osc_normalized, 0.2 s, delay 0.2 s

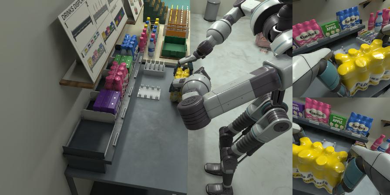R 452 -305 95, 4 27 -96, 99 -12 1, 63, tips 21 0 153, 21 111 155, 8 54 85. L 472 -116 93, -2 -28 -96, -99 10 -1, 63, tips 21 1 154, 21 -112 157, 9 -54 83. Base. Camera 562 1095 1089, 8 -74 -67, -99 -15 5

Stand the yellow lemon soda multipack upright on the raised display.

[0.005, 0.032, 0.002, 0.000, 0.000, 0.000, 0.20, 0.000, 0.000, 0.000, 0.000, 0.000, 0.000, 0.000, 0.000, -0.019, -0.006, -0.036, -0.002, 0.000, 0.000, 0.000, 0.19, 0.000, 0.000, 0.000, 0.000, 0.000, 0.000, 0.000, -0.008, -0.006, 0.000, 0.000, 0.000]
